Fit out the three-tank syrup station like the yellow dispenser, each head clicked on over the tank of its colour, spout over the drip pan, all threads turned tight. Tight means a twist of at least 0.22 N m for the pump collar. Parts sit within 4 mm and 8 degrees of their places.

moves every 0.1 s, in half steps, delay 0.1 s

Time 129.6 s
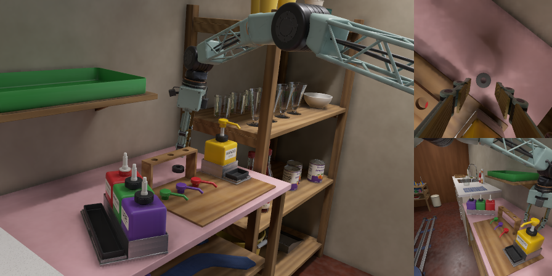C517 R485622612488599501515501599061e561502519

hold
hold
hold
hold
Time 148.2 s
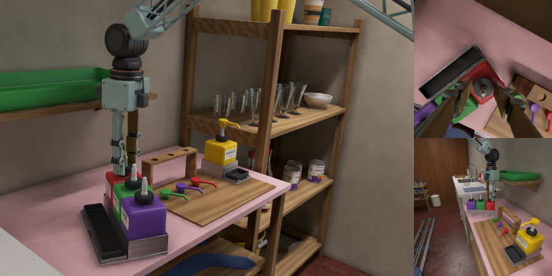C517 R449602518500600500534500594055e534455465

R500500500500452500500
R500500500500428500500
R500500500500418500500
R500500500500416500500
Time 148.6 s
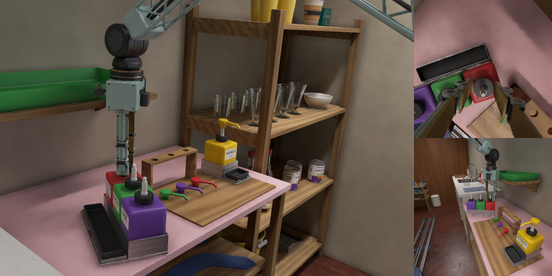C517 R449602518500600500488500599055e534455465

R500500500500416500500
R500500500500418500500
R500500500500418500500
R500500500500418500500
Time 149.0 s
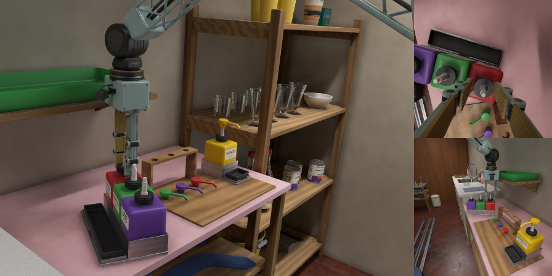C517 R449602518500600500432500573055e534455465

R500500500500416500500
R500498500500416500500
R500500500500418500500
R500500500500418500500
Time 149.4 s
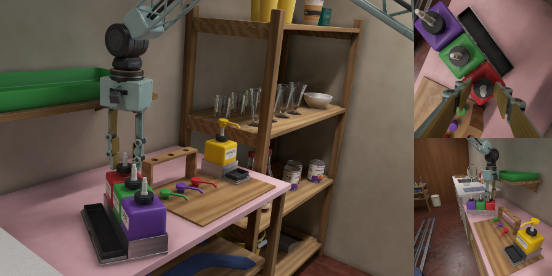C517 R449602518500600500404500526055e534455465

R500500500500418500500
R500500500500418500500
R500500500500418500500
R500500500500416500500
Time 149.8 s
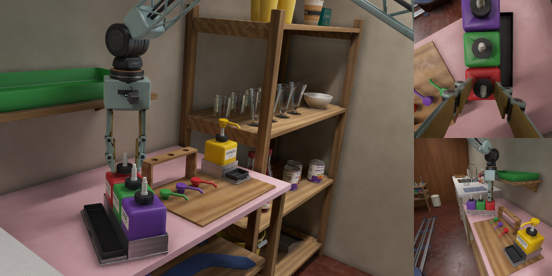C517 R449602518500600500409500458055e534455465

R500500500501416498500
R500498500501418498500
R498500499498418499500
R500500500498418499500
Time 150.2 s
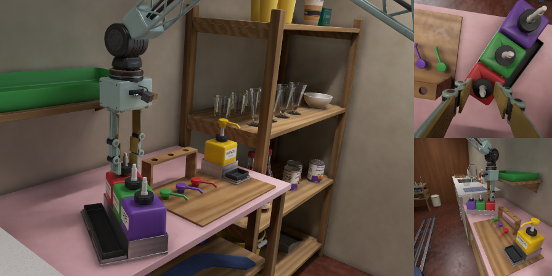C517 R449602518500600500451500413055e534455465

R499502502500418500500
R500500500500416500500
R500500500500416500500
R500500500500418500500
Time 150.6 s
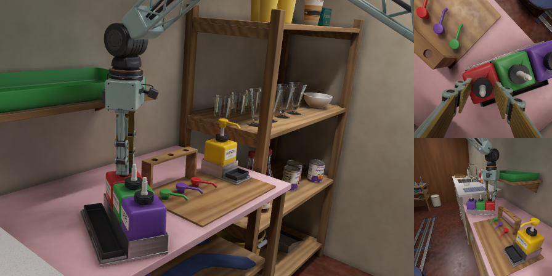C517 R449602518501600500504500400055e534455465

R500500500500418500500
R500500500500418500500
R500500500500418500500
R500500500500416500500
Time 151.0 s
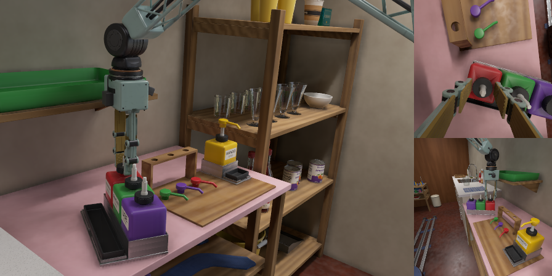C517 R449602518500600500567500426055e534455465

R500500500500416500500
R500500500500432500500
R500500500500466500500
hold
